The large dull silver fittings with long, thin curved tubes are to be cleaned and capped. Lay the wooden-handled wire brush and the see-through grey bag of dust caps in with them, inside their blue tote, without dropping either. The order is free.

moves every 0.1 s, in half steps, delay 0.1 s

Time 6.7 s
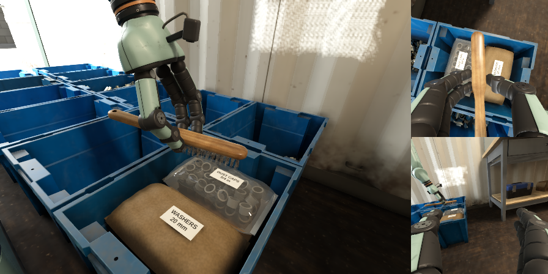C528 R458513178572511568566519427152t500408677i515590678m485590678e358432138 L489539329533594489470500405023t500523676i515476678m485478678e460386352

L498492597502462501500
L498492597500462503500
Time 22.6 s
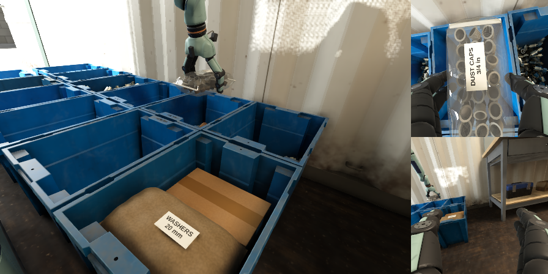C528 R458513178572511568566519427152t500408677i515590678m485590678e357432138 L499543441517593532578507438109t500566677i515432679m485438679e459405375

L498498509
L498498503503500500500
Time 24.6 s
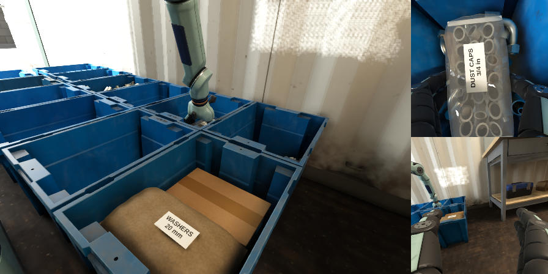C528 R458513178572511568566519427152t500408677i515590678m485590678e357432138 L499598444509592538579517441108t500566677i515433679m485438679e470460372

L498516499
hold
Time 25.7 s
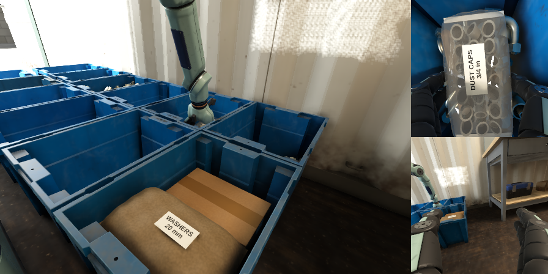C528 R458513178572511568566519427152t500408677i515590678m485590678e358432138 L499600444510592538579516441113t500569677i515431679m485436679e469463373

Lt500501500i500499500m500499500
L500496500t500506500i500495500m500493500
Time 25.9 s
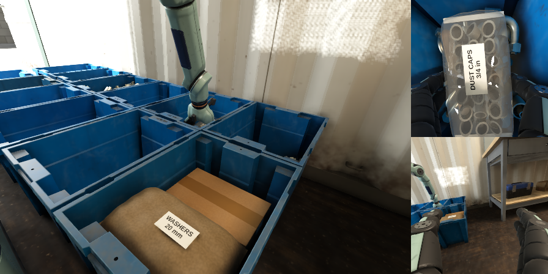C528 R458513178572511568566519427152t500408677i515590678m485590678e357432138 L499600444510592538579516441115t500569676i515430679m485435679e469462372

L501496498t500510500i500489499m500487499
L501494498t500512500i500485499m500483499
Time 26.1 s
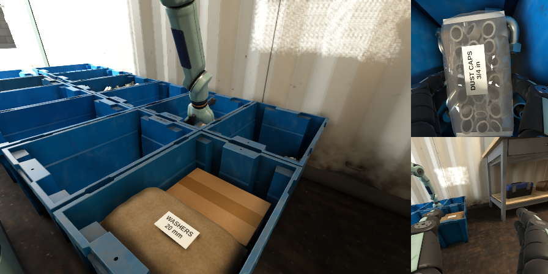C528 R458513178572511568566519427152t500408677i515590678m485590678e357432138 L499599444509592538579516441122t500573677i515427679m485430679e469462372

L501486496t500518498i500487499m500482498
L502474491t500519497i500491500m500488499
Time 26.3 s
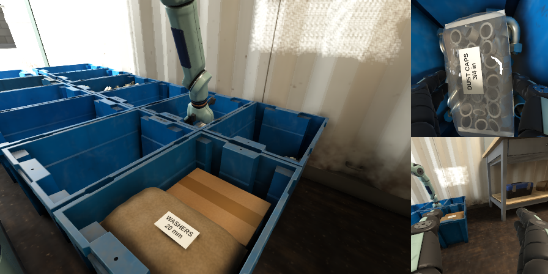C528 R458513178572511568566519427152t500408677i515590678m485590678e358432138 L498599444509592538579517441136t500576678i515417678m485419678e469462372

L502452484t500515497i500497500m500497500
R500500500 L497434485t500505499i500501501
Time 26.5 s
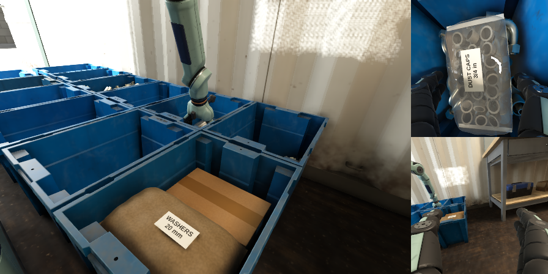C528 R458513178572511568566519427152t500408677i515590678m485590678e358432138 L498596443509592538579517441152t500590676i515411678m485411677e470459372

L490416490498500496500t500498501
R500500500 L485408491498500493500t500497501i500502500
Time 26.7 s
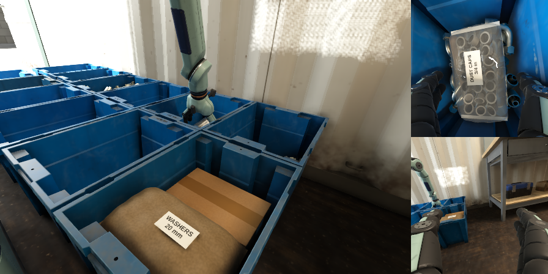C528 R458513178572511568566519427152t500408677i515590678m485590678e357432138 L498588441510592538579516440152t500591676i515412678m485412678e471451372

L479400494498500493500
L479398494496500492500
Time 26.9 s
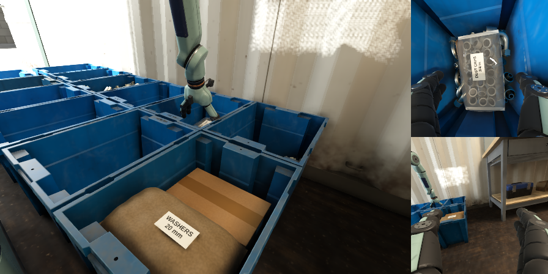C528 R458513178572511568566519427152t500408677i515590678m485590678e357432138 L496578440513592538579514440152t500589676i515413678m485413678e469439375

L477396497496500492500
R500498500 L474396498497500490500
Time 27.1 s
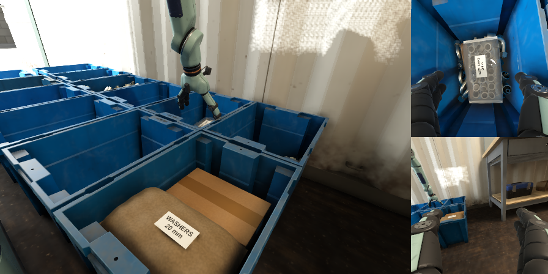C528 R458513178572511568566519427152t500408677i515590678m485590678e357432138 L494567439515592537579511440152t500589676i515413678m485413678e465427378

L477396497496500489500
L477396497495500491500
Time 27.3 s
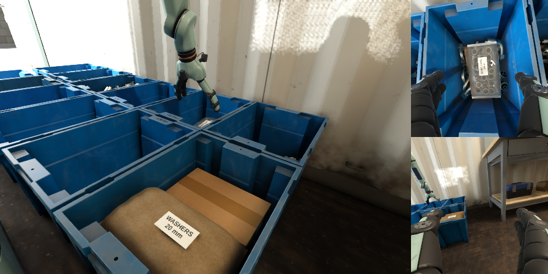C528 R458513178572511568566519427152t500408677i515590678m485590678e357432138 L492557439519591536580507440152t500589676i515413678m485413678e459415381

L478404498496500492500
L480416497498500493500
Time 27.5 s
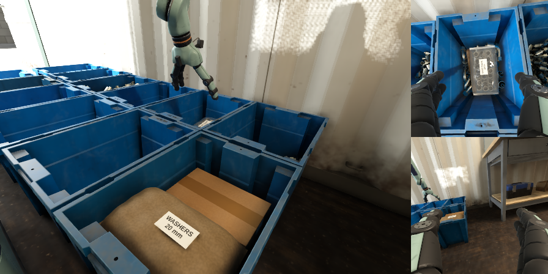C528 R458513178572511568566519427152t500408677i515590678m485590678e357432138 L489546439522591535580504440152t500589676i515413678m485413678e452405383

L486440499496500495500
L491462498498500496500
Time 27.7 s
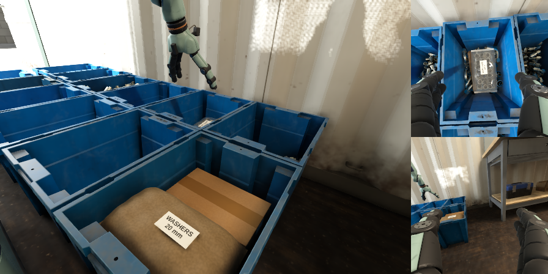C528 R458513178572511568566519427152t500408677i515590678m485590678e357432138 L488537438524591535580502440152t500589676i515413678m485413678e446396383

L496484499
hold
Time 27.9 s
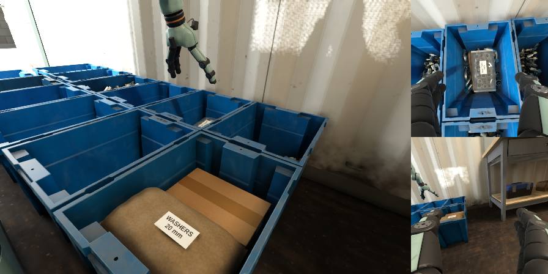C528 R458513178572511568566519427152t500408677i515590678m485590678e357432138 L487534438525590534580500440152t500589676i515413678m485413678e443393384

hold
hold
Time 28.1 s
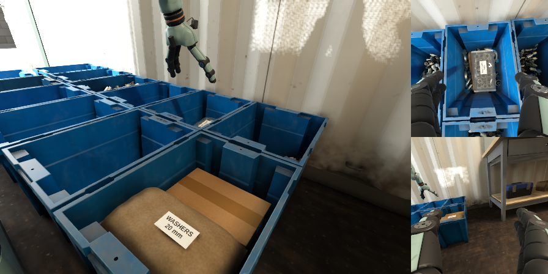C528 R458513178572511568566519427152t500408677i515590678m485590678e357432138 L487534438525591534580500440152t500589676i515413678m485413678e442392384

hold
hold
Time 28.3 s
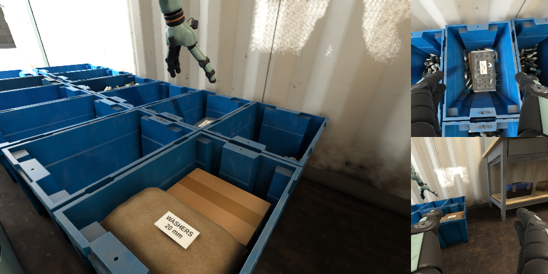C528 R458513178572511568566519427152t500408677i515590678m485590678e357432138 L487534438525591534580500440152t500589676i515413678m485413678e442392384

hold
hold
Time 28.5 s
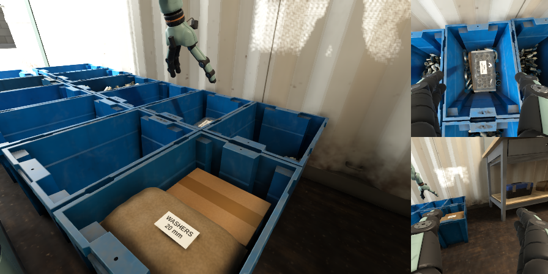C528 R458513178572511568566519427152t500408677i515590678m485590678e357432138 L487534438525591534580500440152t500589676i515413678m485413678e443392384

hold
hold
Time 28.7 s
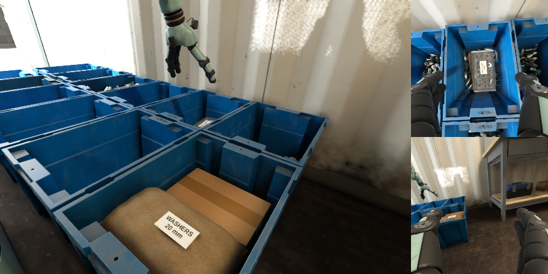C528 R458513178572511568566519427152t500408677i515590678m485590678e357432138 L487534438525591534580500440152t500589676i515413678m485413678e443392384

done
